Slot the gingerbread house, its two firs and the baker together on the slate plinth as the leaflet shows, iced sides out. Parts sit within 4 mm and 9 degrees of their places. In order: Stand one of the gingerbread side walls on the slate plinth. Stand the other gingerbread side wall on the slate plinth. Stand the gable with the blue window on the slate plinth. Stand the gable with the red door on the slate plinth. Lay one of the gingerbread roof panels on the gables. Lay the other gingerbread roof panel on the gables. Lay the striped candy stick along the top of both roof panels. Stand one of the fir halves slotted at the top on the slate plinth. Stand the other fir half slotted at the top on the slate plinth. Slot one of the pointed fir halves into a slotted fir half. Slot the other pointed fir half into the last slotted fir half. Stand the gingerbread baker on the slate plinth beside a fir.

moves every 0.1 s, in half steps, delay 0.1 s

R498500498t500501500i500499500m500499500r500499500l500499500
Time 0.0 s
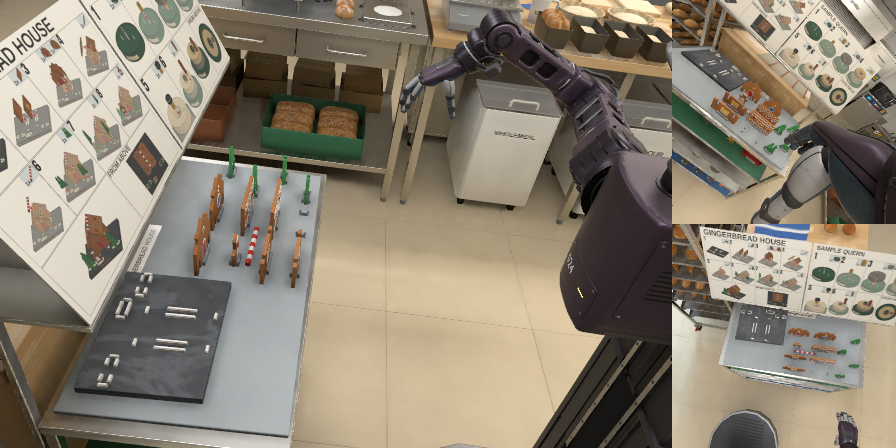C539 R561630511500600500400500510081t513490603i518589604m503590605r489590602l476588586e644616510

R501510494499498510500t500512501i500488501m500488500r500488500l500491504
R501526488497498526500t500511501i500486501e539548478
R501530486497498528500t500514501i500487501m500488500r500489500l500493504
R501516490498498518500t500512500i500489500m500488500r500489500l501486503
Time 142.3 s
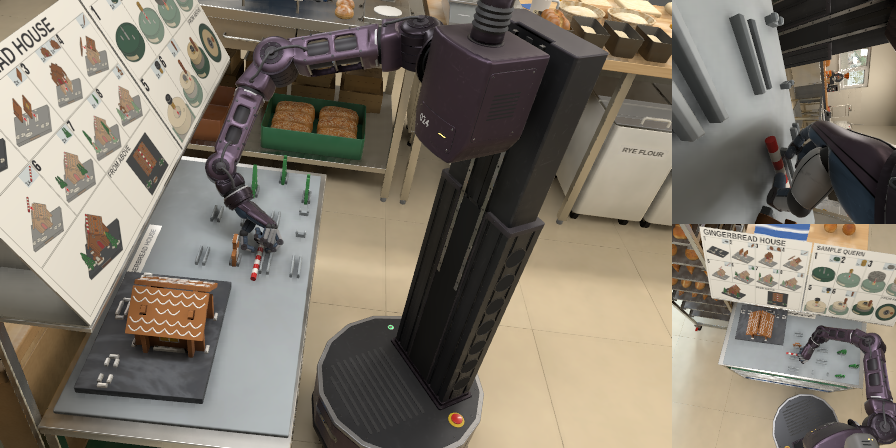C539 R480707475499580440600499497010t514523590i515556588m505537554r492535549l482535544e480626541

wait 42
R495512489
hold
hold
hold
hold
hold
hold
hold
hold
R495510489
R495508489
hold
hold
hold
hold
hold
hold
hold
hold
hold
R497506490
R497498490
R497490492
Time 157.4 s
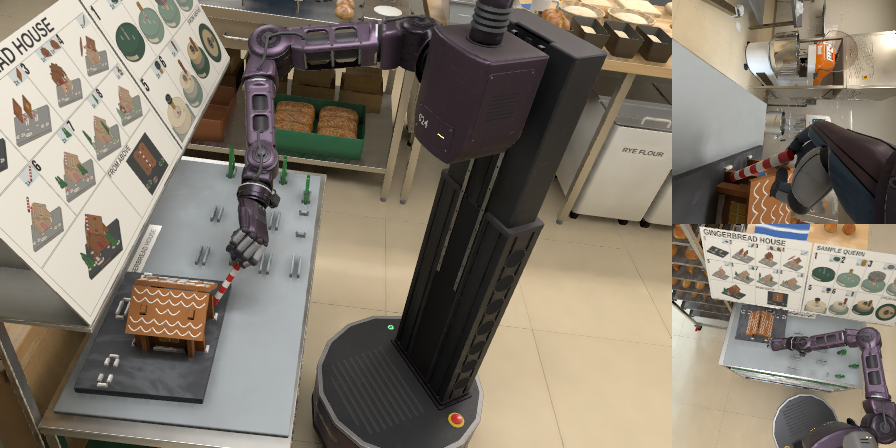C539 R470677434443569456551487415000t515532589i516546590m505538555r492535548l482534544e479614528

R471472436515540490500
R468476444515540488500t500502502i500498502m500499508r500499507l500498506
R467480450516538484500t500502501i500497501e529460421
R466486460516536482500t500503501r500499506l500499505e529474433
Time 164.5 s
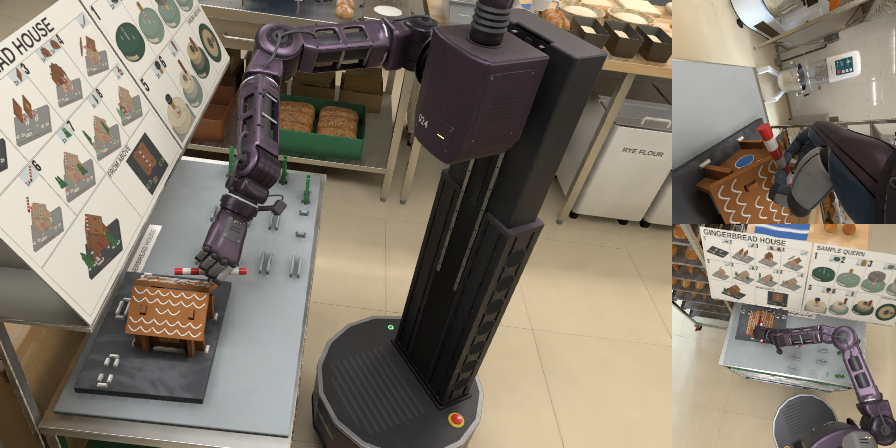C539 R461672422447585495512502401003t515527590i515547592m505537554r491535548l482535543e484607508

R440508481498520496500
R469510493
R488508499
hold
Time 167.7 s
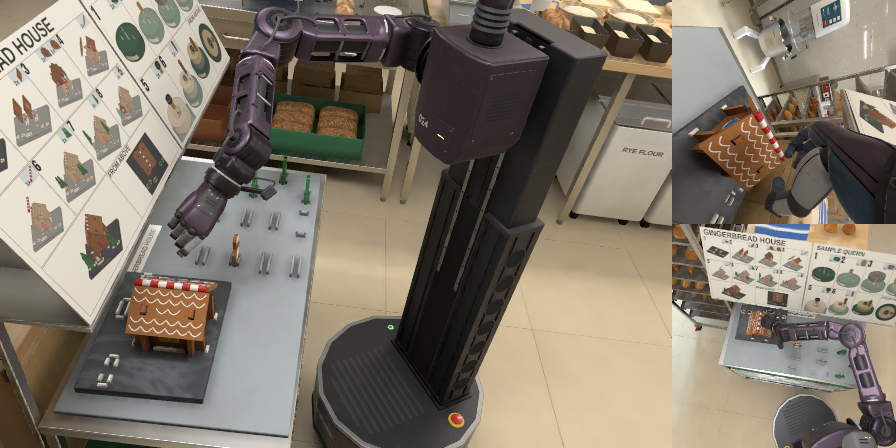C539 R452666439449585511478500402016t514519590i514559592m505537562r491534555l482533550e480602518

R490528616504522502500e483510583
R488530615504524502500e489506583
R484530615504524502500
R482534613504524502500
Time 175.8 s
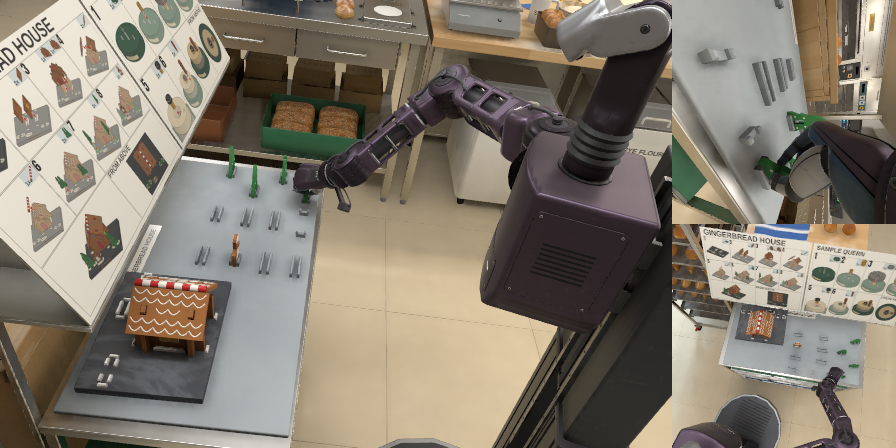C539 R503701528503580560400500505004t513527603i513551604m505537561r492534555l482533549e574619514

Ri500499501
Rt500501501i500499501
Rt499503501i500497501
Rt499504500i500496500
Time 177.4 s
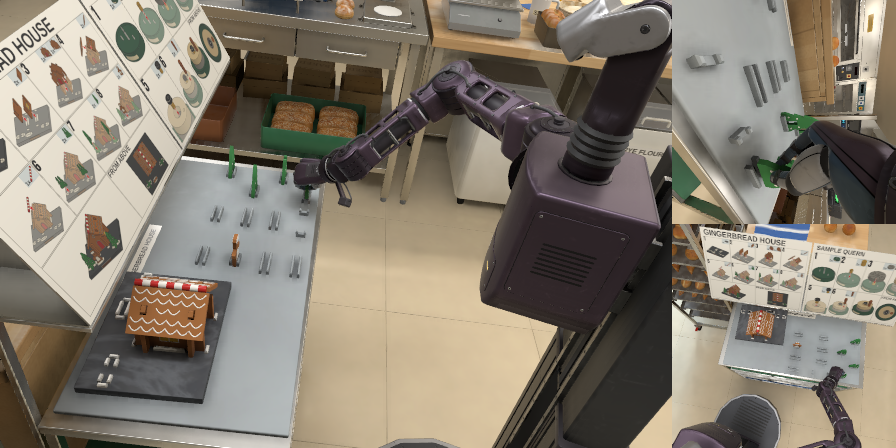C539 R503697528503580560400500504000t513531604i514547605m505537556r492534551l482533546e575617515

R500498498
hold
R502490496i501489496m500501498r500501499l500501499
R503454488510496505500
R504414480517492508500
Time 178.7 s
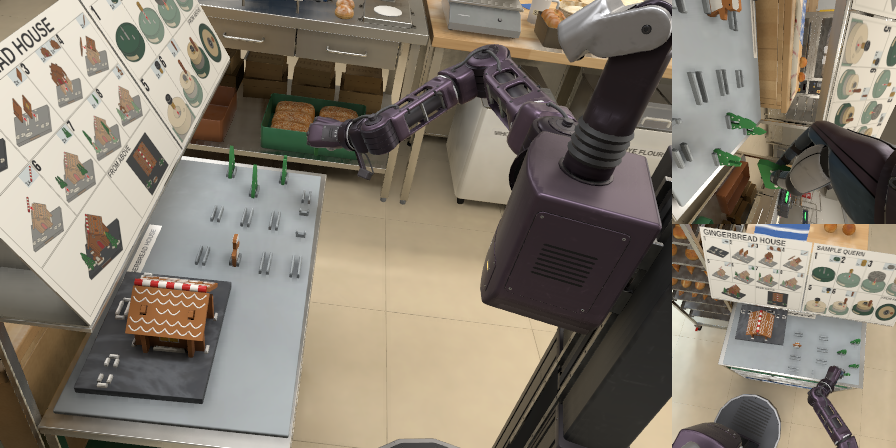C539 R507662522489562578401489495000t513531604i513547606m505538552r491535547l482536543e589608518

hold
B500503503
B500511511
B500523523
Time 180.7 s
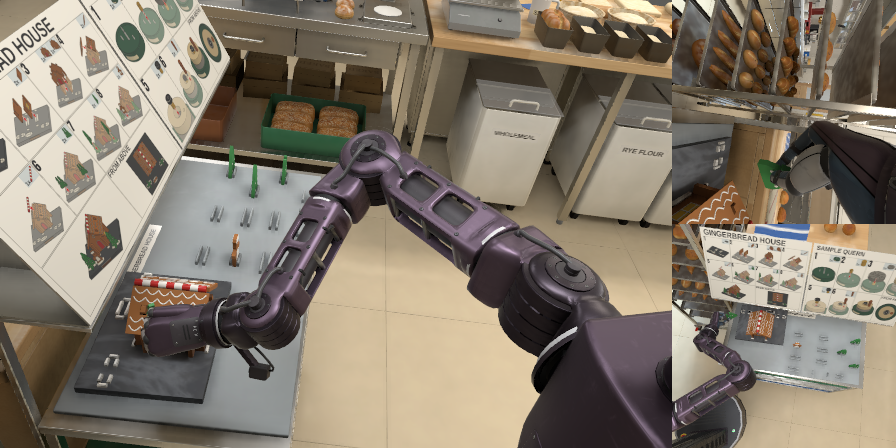C539 R453662382452562562417489446000t513531604i513547606m505538552r491535547l482536543e526608421

hold
hold
R499500494502502498500
R478520498503510490500
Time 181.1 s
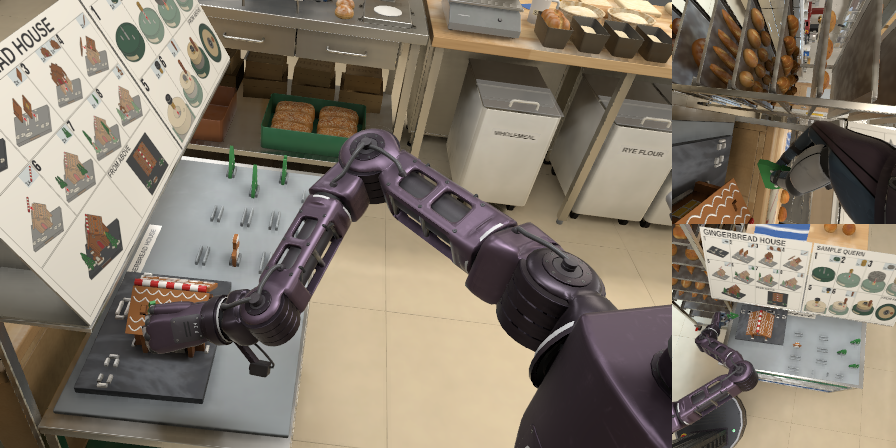C539 R453662383452562562417489446000t513531604i513547606m505538552r491535547l482536543e525608421

R456542501506520483500
R441560502502528484500
R439566502495532491500
R451566507488534501500
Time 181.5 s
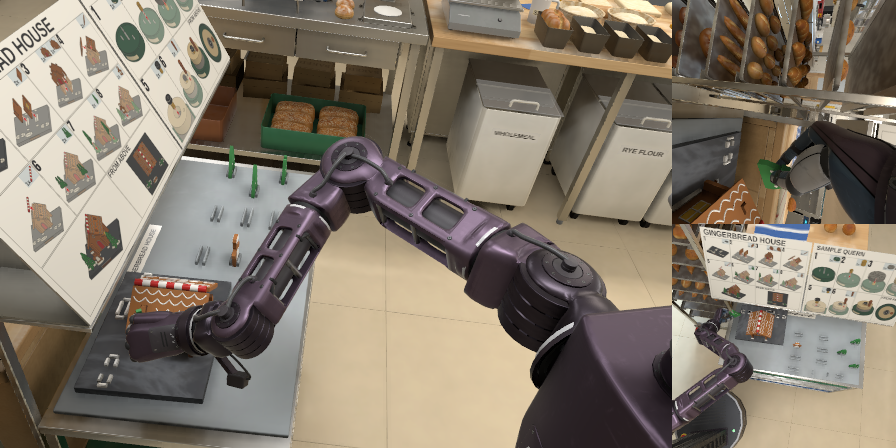C539 R445671384466565568409498458000t513531604i513547606m505538552r491535547l482536543e515611411

R458564514485536504500
R460560518485536504500e464536446
R454560519488536503500
R446556518490534501500
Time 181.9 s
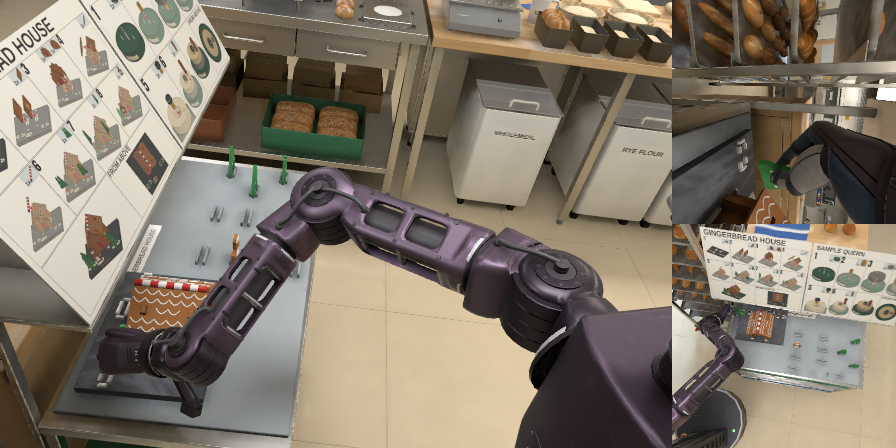C539 R437683386482571569402494480000t513531604i513547606m505538552r491535547l482536543e507618400

R444550518492532499500
R456538515494524497500
R473524511496516500500
R487510505498508500500
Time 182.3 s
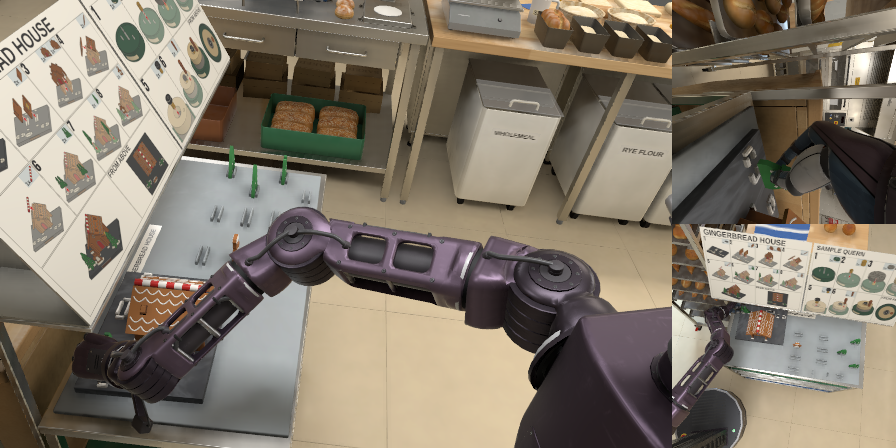C539 R427693390496574567400495500000t513531604i513547606m505538552r491535547l482536543e503625388

R496502502
hold
hold
hold
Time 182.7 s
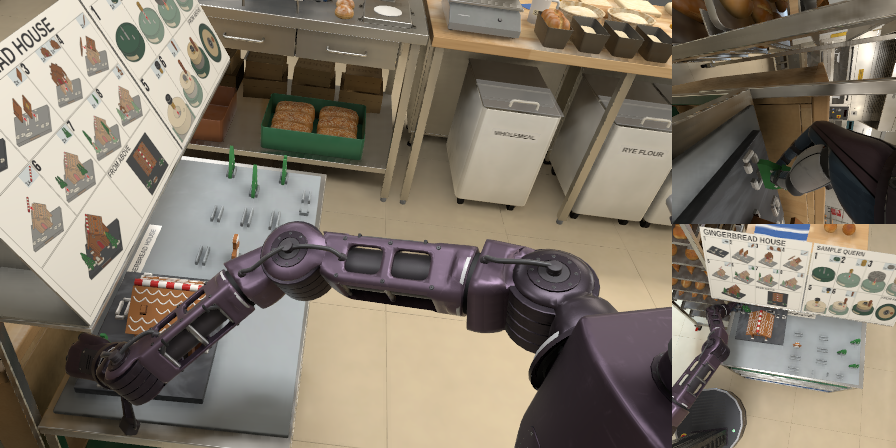C539 R426694390498574567400495502000t513531604i513547606m505538552r491535547l482536543e502626387

R502504496500500502500
R501510494
R501514494502498502500
R500514496
R502512500
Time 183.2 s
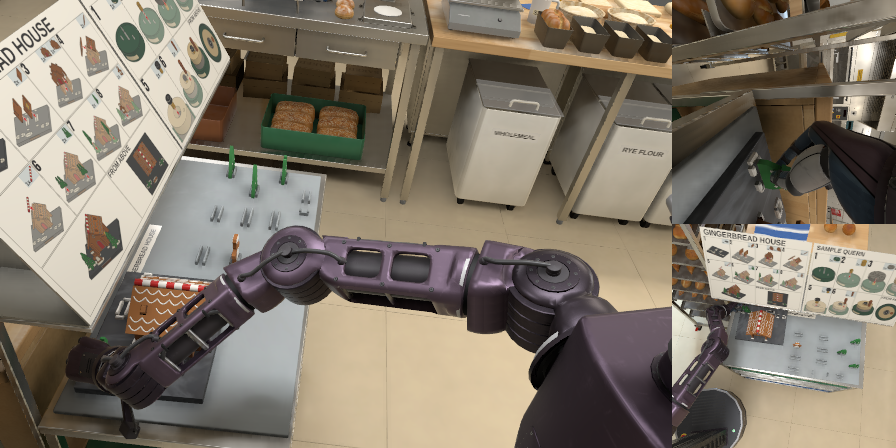C539 R426696390497574567400494502000t513531604i513547606m505538552r491535547l482536543e502628385

R504508500
hold
R502500500
hold
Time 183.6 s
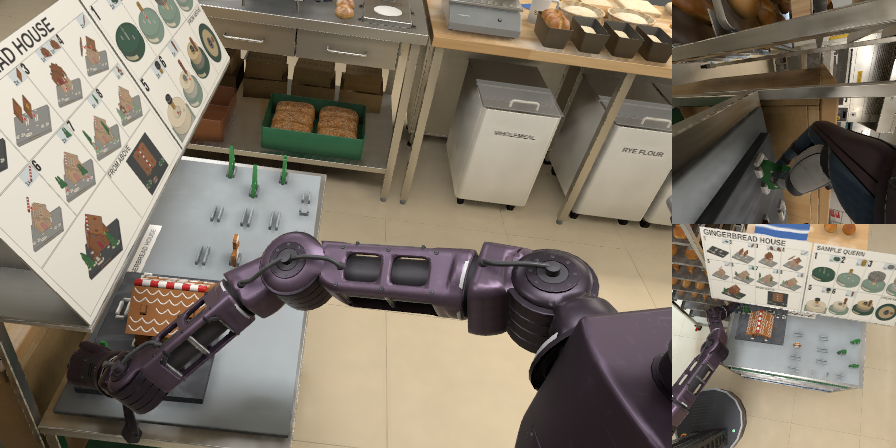C539 R426698390496574567400494501000t513531604i513547606m505538552r491535547l482536543e502629385

hold
Rt502508498i501491497r500501500
Rt501503499i501497499r500501500
Rt500499500i500501500r500499500
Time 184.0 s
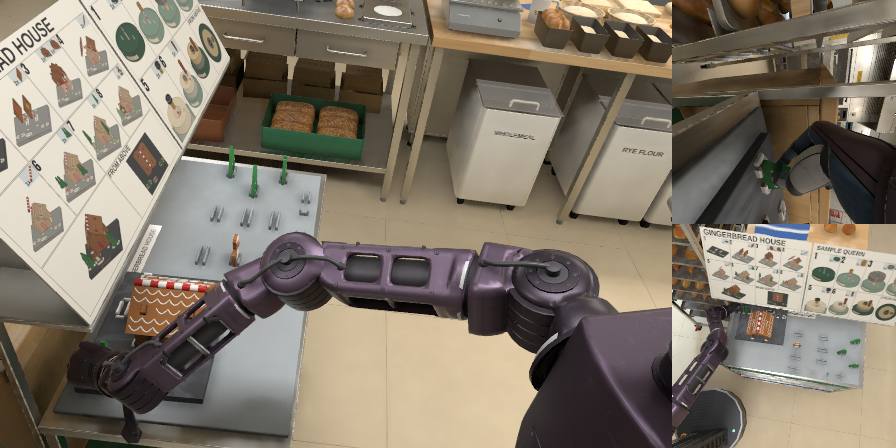C539 R426698390496574567400494501000t513531604i513547606m505538552r491536547l482536543e502629385

Rt500497500i500503500r500499500
Rt500495500i499505500
Rt500493500i499508499m500499504r500499503l500498502
Rt500496500i499506500l501497503
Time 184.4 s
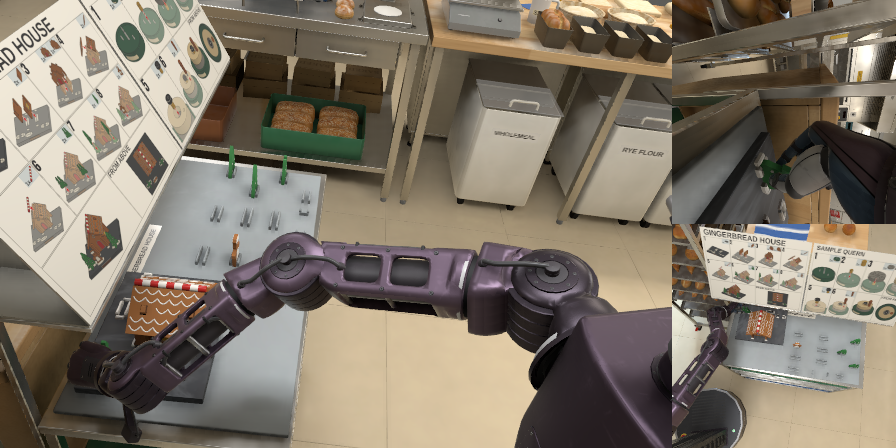C539 R426698390496574567400494501004t512527604i513550606m505538552r491535547l482536543e502629385

Rm500499507r500499506l500499503
R502496496m500500504l500500502
R501486486i500499500l500500502
R503472476498500500500m500500502r500500502l500500503
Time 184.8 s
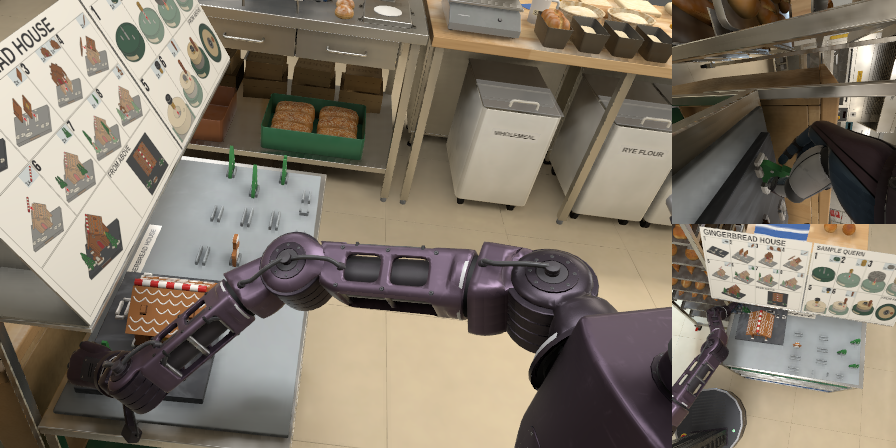C539 R426698390496574567400494501010t512524604i513556606m505537559r491534553l481534546e502629385

R503462468494500501500r500500502
R505462470487498505500m500500502
R508476479477496508500m500500502
R513492489469494511500l501500501e517482548
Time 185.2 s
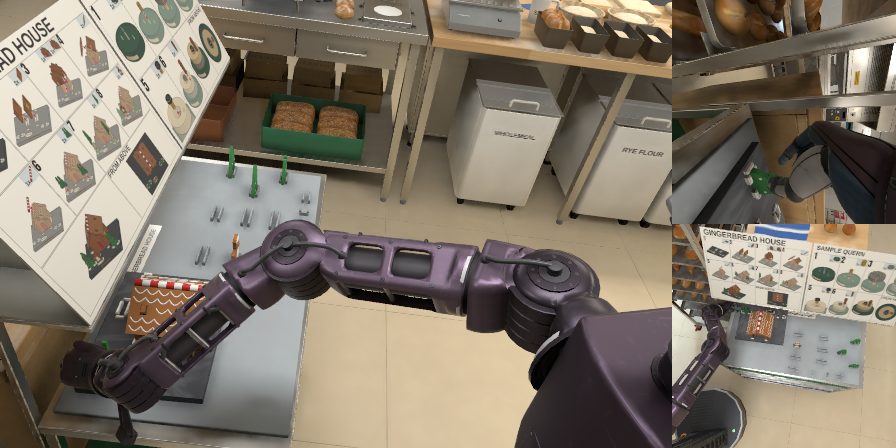C539 R426691384494579561400491501009t512524604i513555606m506536561r491534555l481534549e503624389

R519504496462492512500
R523506496460492514500
R527510495460492514500l500499501
R531510495460492514500t500495500i500505500
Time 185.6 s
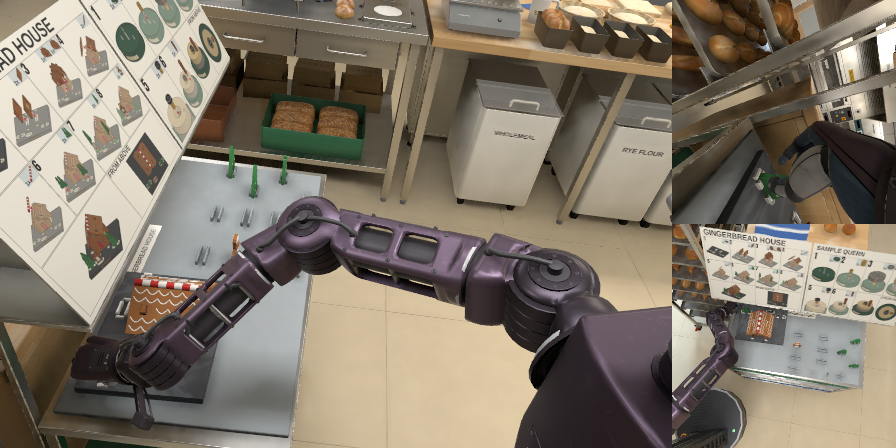C539 R429693383485589542401484499009t512524604i513555606m506536562r491534555l482534550e507623397

R534510498462492514500
R538508498462492514500
R540506498462492514500
R542506499460490516500
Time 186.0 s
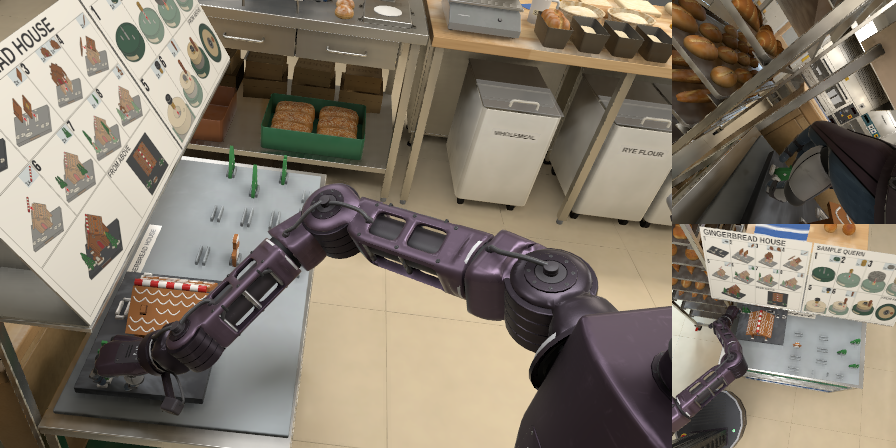C539 R435695381475595518403474499016t512519605i513559606m506536562r491534555l482533550e515624408

R546504501460490516500
R552502504460490514500
R554496504462490512500
R558494504462490512500
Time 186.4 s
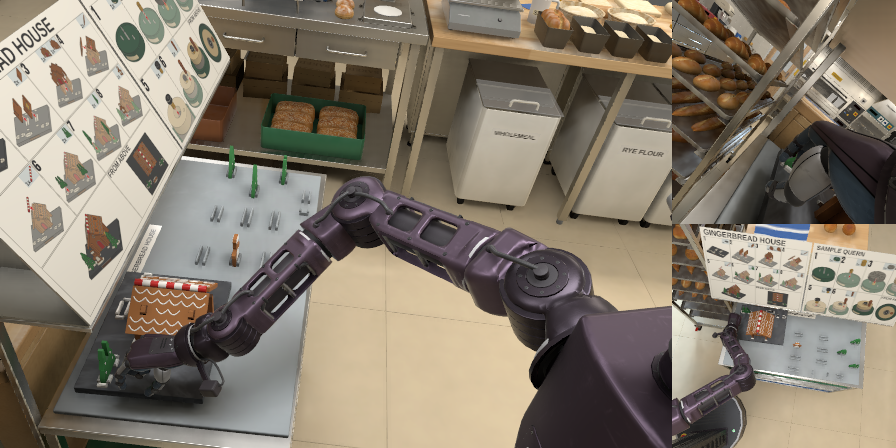C539 R445695381464593488407464502016t512519604i513560606m506536562r491534555l482533550e528627420

R562488507463490510500
R563484511465490508500
R563480517471492507500e555480534
R560480521475492503500
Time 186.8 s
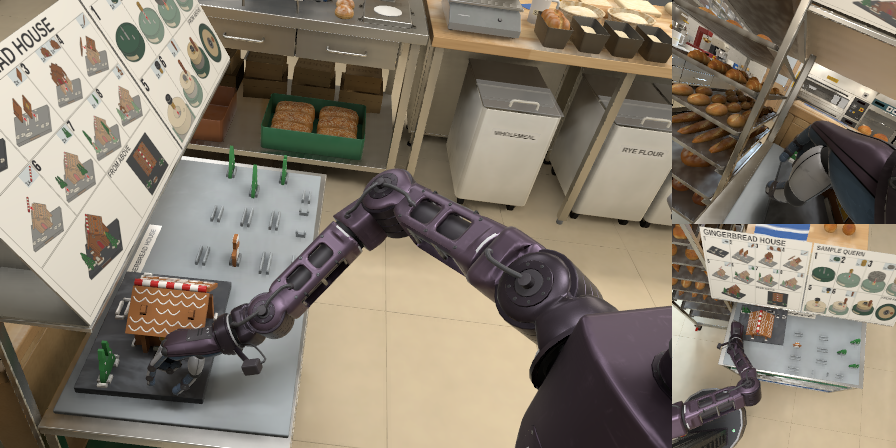C539 R457693383460585466409459504016t512519604i513560606m506536562r491534555l482533550e540626427

R553476516480492500500
R546478507482490498500e538478520
R532482497486492497500e535496514
R522488500490494497500e537510510
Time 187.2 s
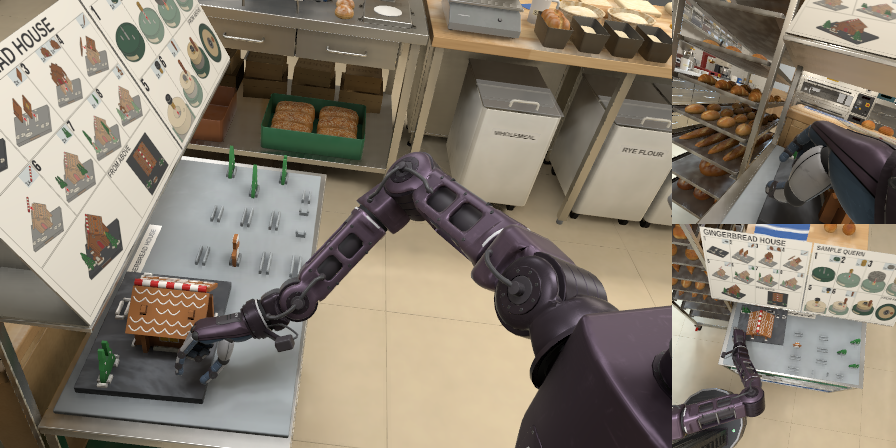C539 R466689385463581454408460504016t512519604i513560606m506536562r491534555l482533550e548622431

R514490503494496495500e537518508
R512490503496496496500e538522506
R513488505496496496500e542526504
R520486518497496494500e558534504
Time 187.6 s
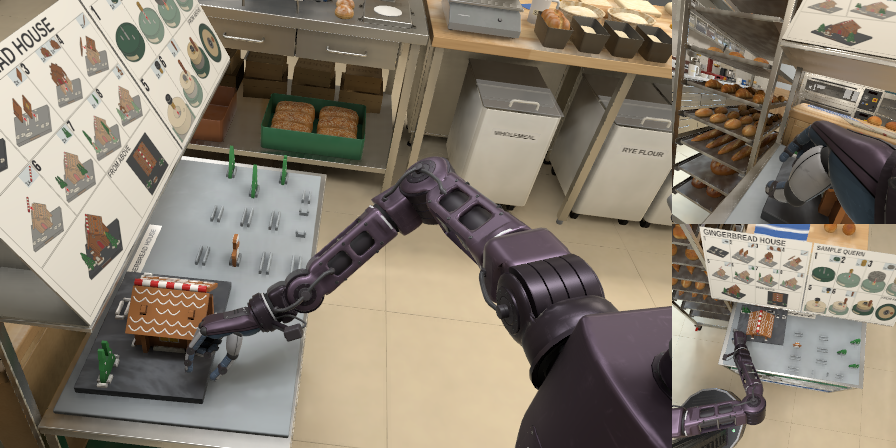C539 R468687385466580450407463503016t512519604i513560606m506536562r491534555l482533550e553624432

R529484533497496490500e572540502
R539480546494494485500e583542499
R554472560488490481500e587536495
R555468554486488484500e571524496
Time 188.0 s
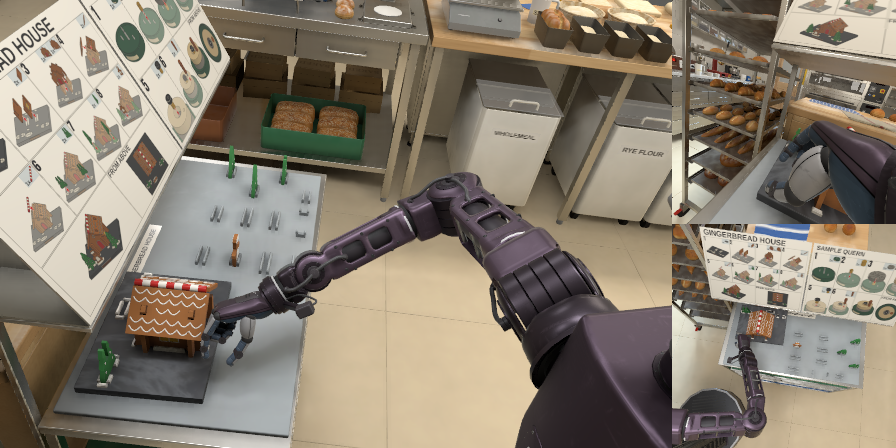C539 R476684394477581445404472500016t512519604i513560606m506536562r491534555l482533550e569632432

R537476532489490491500
hold
hold
hold
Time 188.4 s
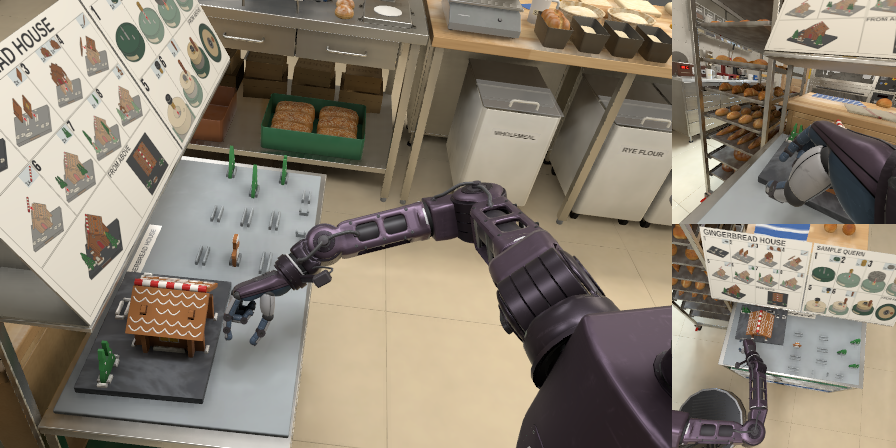C539 R481681398483579441403476497016t512519604i513560606m506536562r491534555l482533550e574633432

hold
hold
R498498496
hold
hold
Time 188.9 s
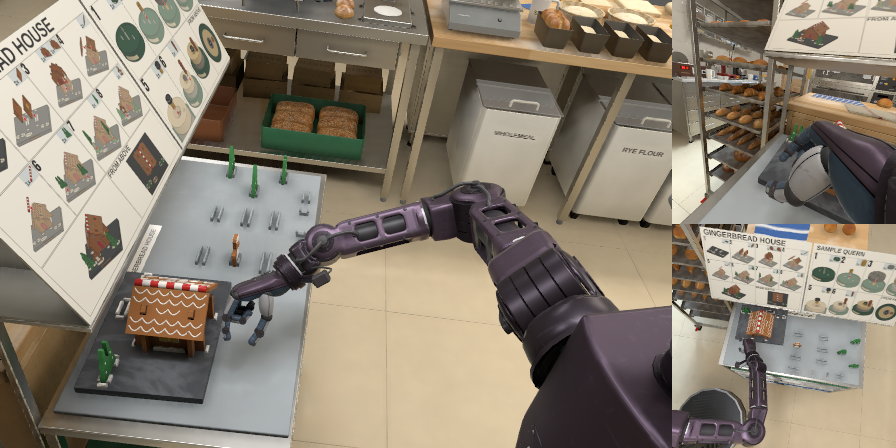C539 R481681398482579441403476497016t512519604i513560606m506536562r491534555l482533550e574633432

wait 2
B500497500
B499493500
B498487500
B497481500
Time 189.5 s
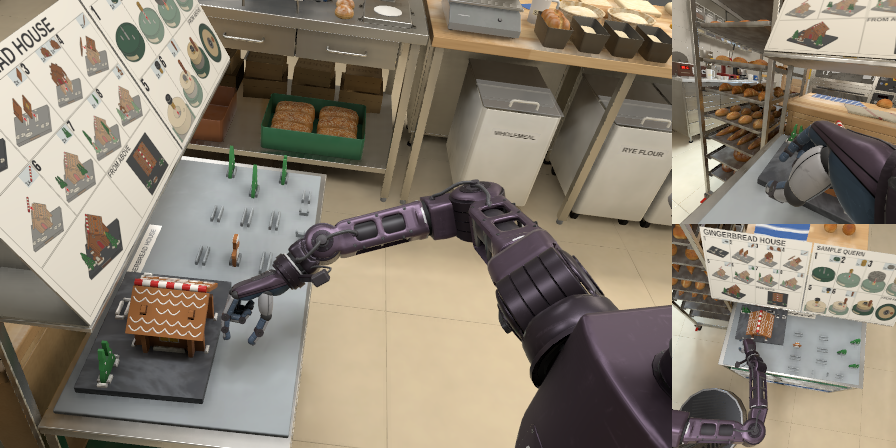C539 R481680399482579441403476497016t512519604i513560606m506536562r491534555l482533550e573633433

B497475500
B496470500
B495464500
B494459500
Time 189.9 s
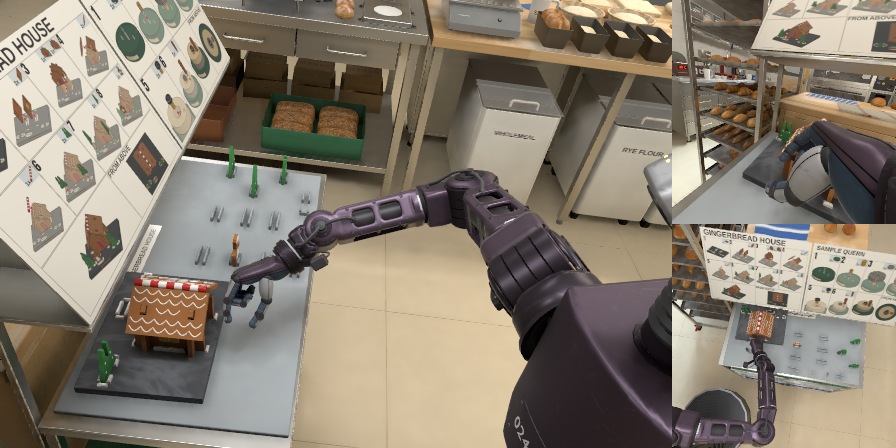C539 R480681409482578441403476497016t512519604i513560606m506536562r491534555l482533550e573633443

B494455500
B494452500
B493449500
B493446500
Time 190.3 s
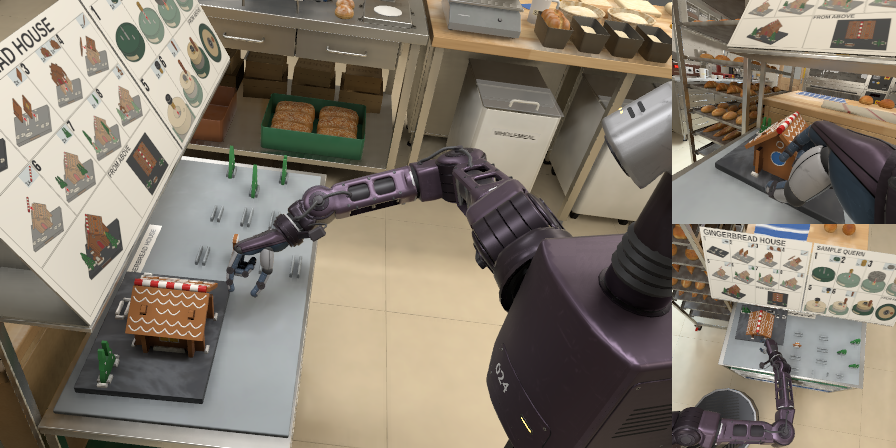C539 R478681430482578441403476497016t512519604i513560606m506536562r491534555l482533550e571633467

B492442500
B492440500
B492439500
B492438500
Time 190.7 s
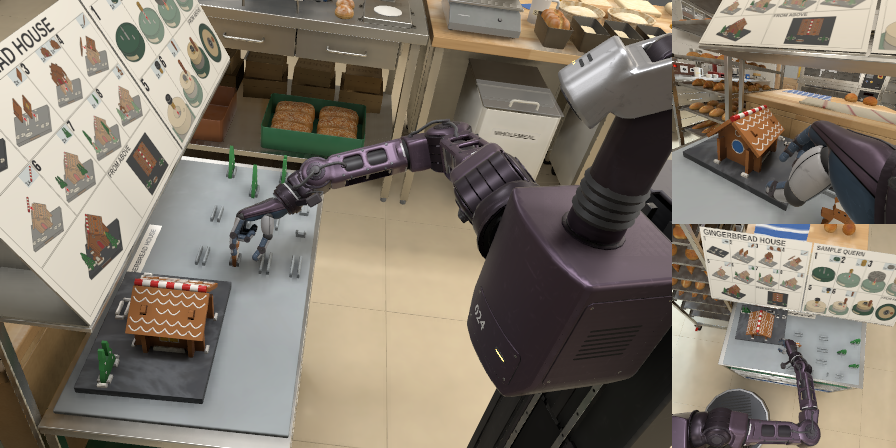C539 R476681451483578441403476497016t512519604i513560606m506536562r491534555l482533550e569633485

B492439500
B491438500
B491437500
B492440500
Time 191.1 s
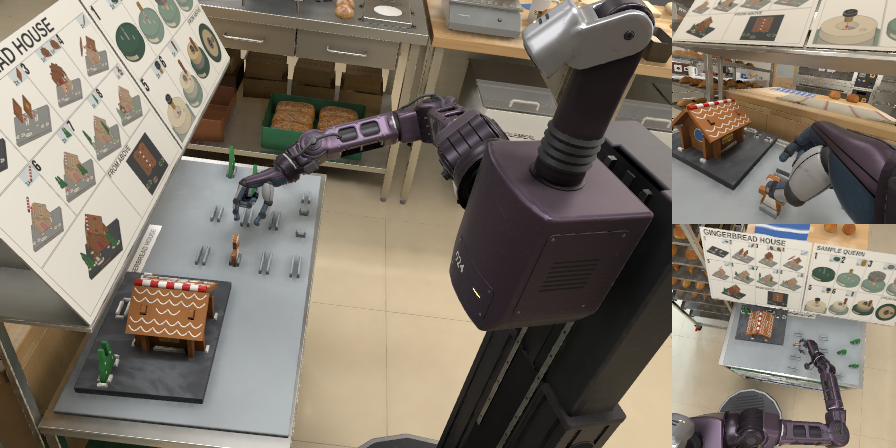C539 R474681480483579441403476497016t512519604i513560606m506536562r491534555l482533550e566633518

B493441500
B493444500
R498498496 B493447500
B493451500
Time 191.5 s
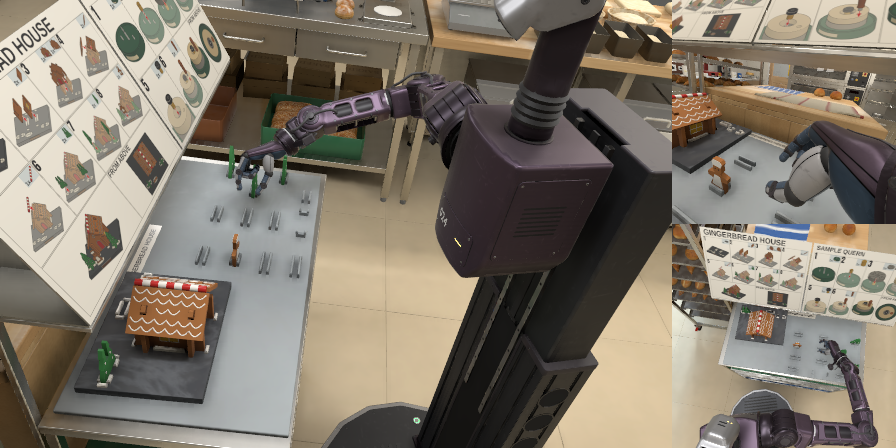C539 R472681502482578441403476497016t512519604i513560606m506536562r491534555l482533550e564633536

B494455500
B494459500
B495463500
B496468500
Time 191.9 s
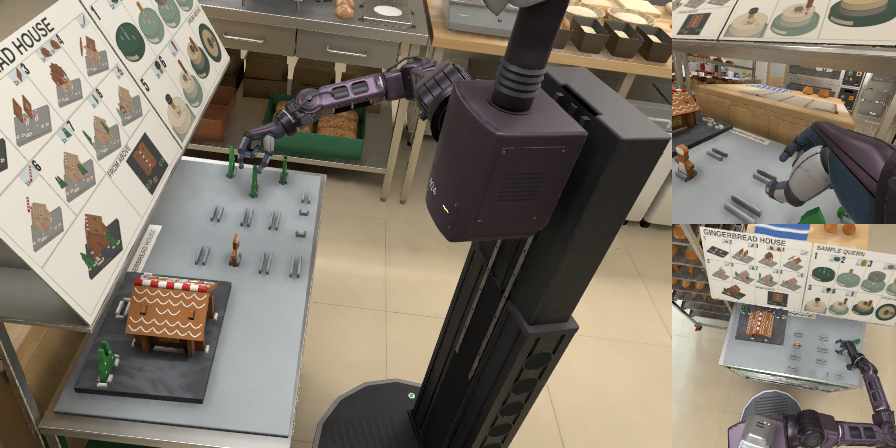C539 R470681524483578441403476497016t512519604i513560606m506536562r491534555l482533550e562633560

B497473500
B497479500
B497485500
B498490500
